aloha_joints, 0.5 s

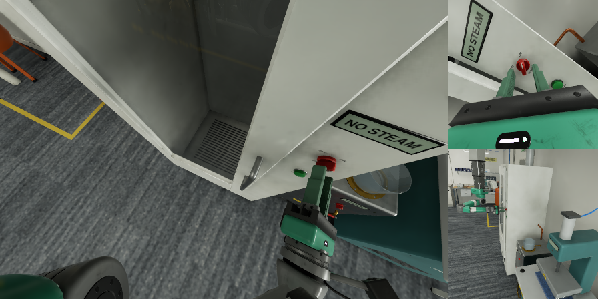R joints 96 86 -103 144 -53 -6 -5, 411 38 1249, 71 70 0, 50 -50 -70, 36. Torso joints 243. Base. Camera 220 52 1531, 13 34 -93, 94 -35 0
[1.668, 1.500, -1.792, 2.516, -0.920, -0.106, -0.086, 0.33, 0.243, 0.000, 0.000, 0.000]

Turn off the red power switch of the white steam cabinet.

[1.584, 1.554, -1.803, 2.497, -0.887, -0.191, -0.090, 0.33, 0.243, 0.000, 0.000, 0.000]
